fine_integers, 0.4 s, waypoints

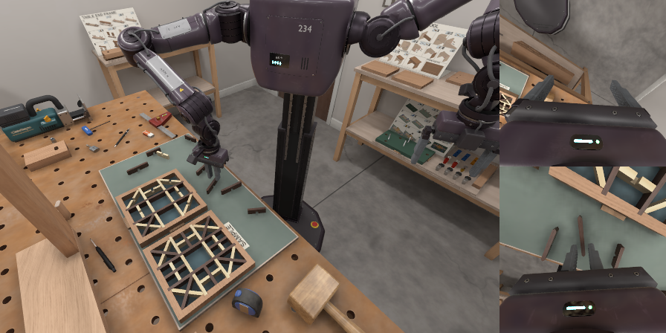R 355 -188 52, 0 0 -100, -1 -100 0, 20. L 329 433 290, 0 0 -100, 0 100 0, 110. Base. Camera 906 192 702, -67 -29 -68, -38 92 -2
35539,-18793,5190,31407,-144,28,2033,32922,43327,29042,-9,-31388,34,11000,0,0,0

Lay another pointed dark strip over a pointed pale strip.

35688,-18776,3589,31407,-137,25,2033,32933,43329,29042,-10,-31390,11,11000,-15,-5,-1
